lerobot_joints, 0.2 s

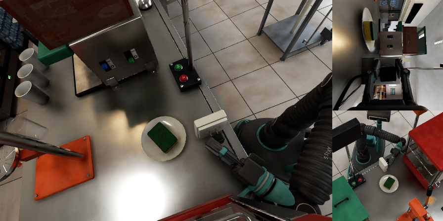R joints -81 -3 97 -91 96 2, 351 337 1036, 96 -27 2, -1 5 100, 39. Torso joints 145. Camera 334 451 1521, 35 -30 -89, -88 -43 -20
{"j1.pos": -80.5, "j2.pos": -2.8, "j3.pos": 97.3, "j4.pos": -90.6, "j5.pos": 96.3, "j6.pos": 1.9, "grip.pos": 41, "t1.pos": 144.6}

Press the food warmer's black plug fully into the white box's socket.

{"j1.pos": -79.9, "j2.pos": -3.0, "j3.pos": 97.5, "j4.pos": -90.6, "j5.pos": 96.1, "j6.pos": 2.0, "grip.pos": 31, "t1.pos": 144.7}
